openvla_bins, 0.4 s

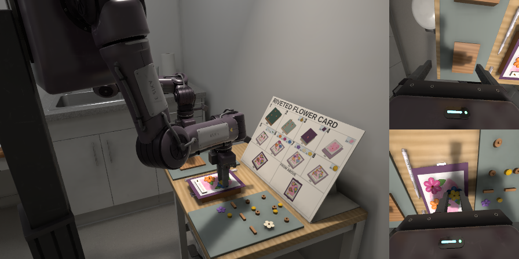R 99 176 933, 6 93 37, 33 33 -88, 27. L -28 60 1139, 6 92 38, 33 34 -88, 110. Base. Camera 567, -6 -93 -37

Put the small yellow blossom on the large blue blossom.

129 131 128 128 130 129 52 128 128 128 128 128 128 255 128 128 128
